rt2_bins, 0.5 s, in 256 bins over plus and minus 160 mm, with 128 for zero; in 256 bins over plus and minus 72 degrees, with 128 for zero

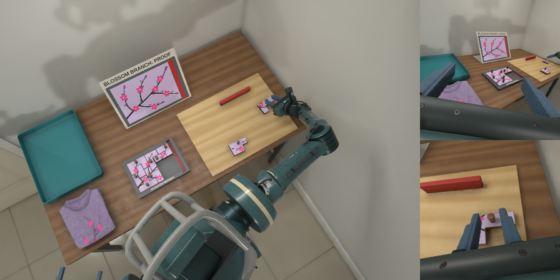R 332 -699 71, 79 -4 -62, -5 -100 0, 31. L 261 326 287, 67 -74 -8, -74 -66 -11, 110. Base. Camera 37 -42 1349, 25 -23 -94, -67 -74 0

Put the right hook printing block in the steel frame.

0 137 129 116 128 128 128 183 128 128 128 128 128 128 0 128 128 128
